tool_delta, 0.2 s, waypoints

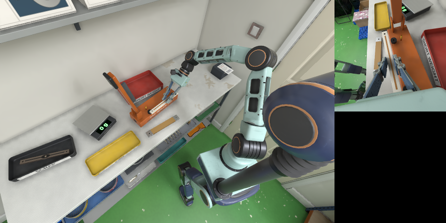R 44 738 603, -47 76 -44, -72 -4 70, 21. Base. Camera 873, 5 82 57, 100 -6 0

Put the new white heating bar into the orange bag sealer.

R497537498499500499492 B500500500
